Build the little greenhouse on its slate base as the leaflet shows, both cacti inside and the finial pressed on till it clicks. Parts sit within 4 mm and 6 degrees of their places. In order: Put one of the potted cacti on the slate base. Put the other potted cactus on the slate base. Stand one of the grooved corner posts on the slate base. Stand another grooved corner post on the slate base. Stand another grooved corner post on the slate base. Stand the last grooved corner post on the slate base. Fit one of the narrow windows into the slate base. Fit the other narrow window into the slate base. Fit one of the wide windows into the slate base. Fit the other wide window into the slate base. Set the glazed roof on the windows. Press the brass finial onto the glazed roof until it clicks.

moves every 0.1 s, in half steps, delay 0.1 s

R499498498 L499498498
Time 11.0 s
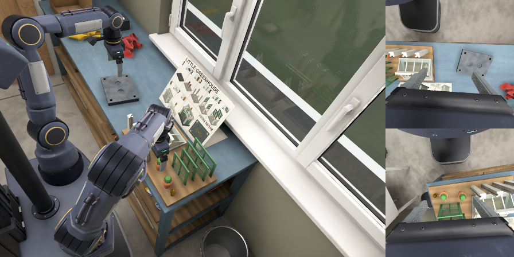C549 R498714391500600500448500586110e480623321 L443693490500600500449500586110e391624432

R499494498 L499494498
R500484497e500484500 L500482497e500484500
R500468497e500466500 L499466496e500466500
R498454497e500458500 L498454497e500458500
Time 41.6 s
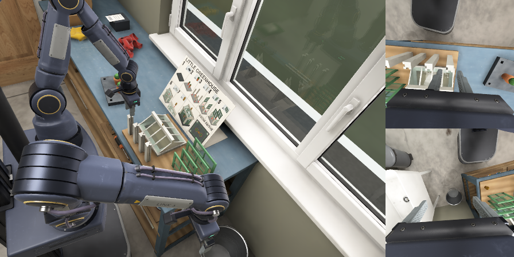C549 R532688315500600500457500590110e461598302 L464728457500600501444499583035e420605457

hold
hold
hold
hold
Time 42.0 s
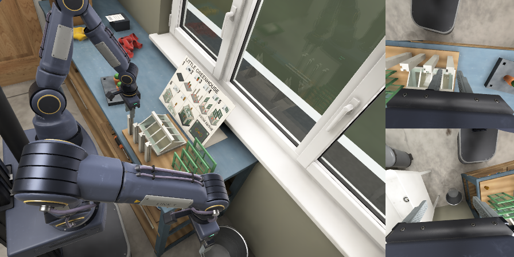C549 R532688315500600500457500590110e461598302 L464729457500600500444500583035e421605458

hold
L499500501
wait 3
L500522500
L499546501
L499554501
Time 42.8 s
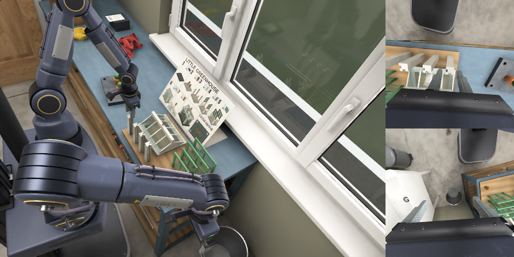C549 R532688315500600500457500590110e461598302 L464733457500600500444500583035e425608459

L499550499
L497528497
L497508500
L497500500
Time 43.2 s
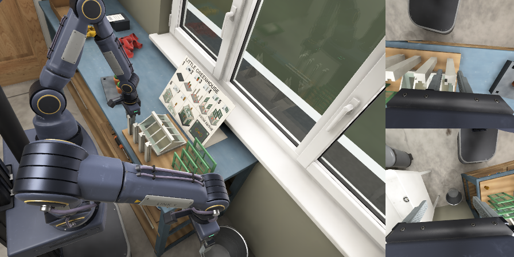C549 R532688315500600500457500590110e461598302 L464742457500600500444500583035e432612461

L497498500500498500475
hold
hold
hold
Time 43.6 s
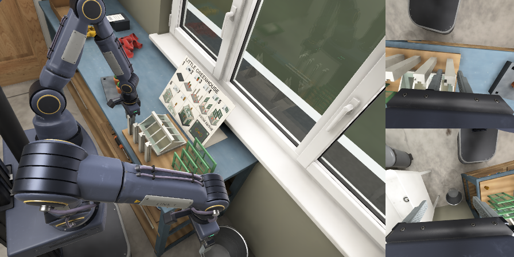C549 R532688315500600500457500590110e461598302 L464742457500600500444500583035e432611461

hold
hold
hold
hold
L499476501
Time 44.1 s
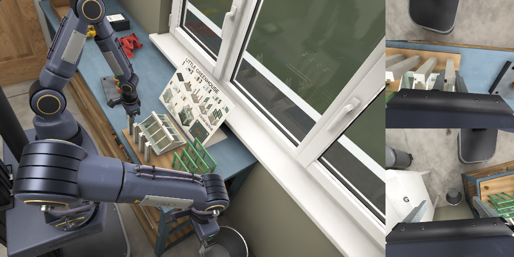C549 R532688315500600500457500590110e461598302 L464741457500600500444500583021e432611461

L496456507
L477458536500504500500
L458472572
L448486593500504500500
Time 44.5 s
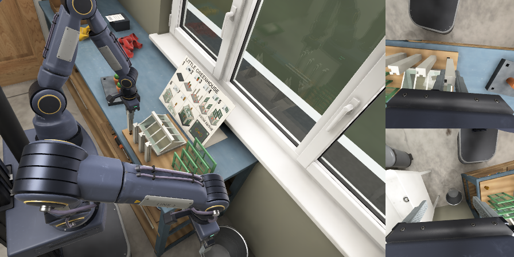C549 R532688315500600500457500590110e461598302 L461734463500600500445500584021e420608462

L445494596500506500500
L445496596500506500500
L445496596500506500500
L442496598501506501500
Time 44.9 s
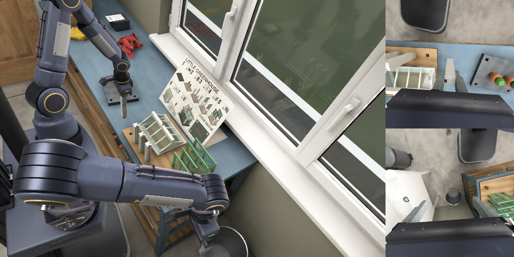C549 R532688315500600500457500590110e461598302 L450733484500600500448501586021e409609467

L444496597501506501500
L444496597500506500500e466518525
L444496597500506500500e469522528
L444496597e474522528
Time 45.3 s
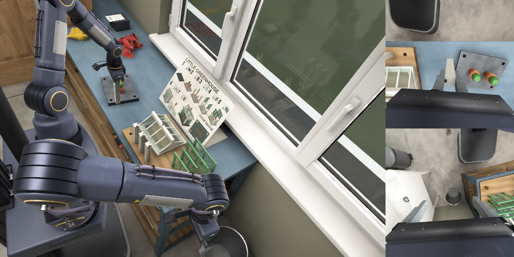C549 R532688315500600500457500590110e461598302 L438732505500600499452501588021e402613472

L445496596503504500500
L445496596503506500500
L445496596500506500500
L445496596500506500500
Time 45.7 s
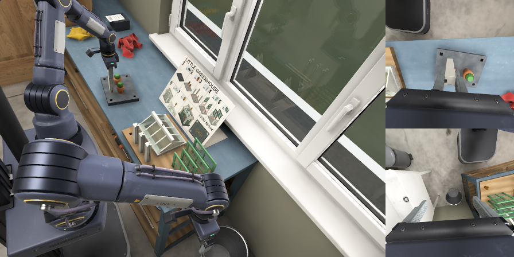C549 R532688315500600500457500590110e461597302 L426732527500600500456500590021e398619479

L445496593503506500500
L449496589503504500500
L455498580500504500500
L470512552
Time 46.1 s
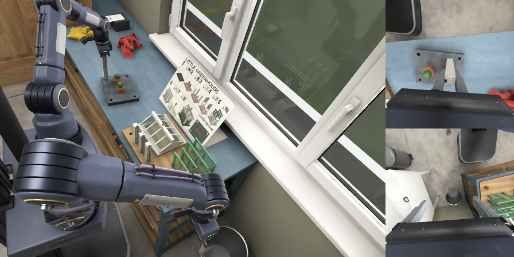C549 R532688315500600500457500590110e461597302 L415731547500600499459501591021e395629487

L484524524
L496518504503500500500
hold
hold
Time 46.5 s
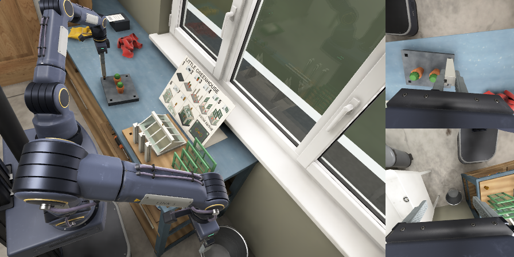C549 R532688316500600500457500590110e461597302 L412735553500600500460500592021e394633489

hold
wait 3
L499498496
hold
hold
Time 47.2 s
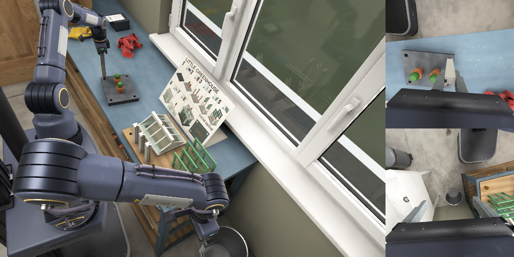C549 R532688315500600500457500590110e461597302 L412735552500600500460500592021e394633489

hold
L500500497
L500504497
L500508497
L499508499
L499508499
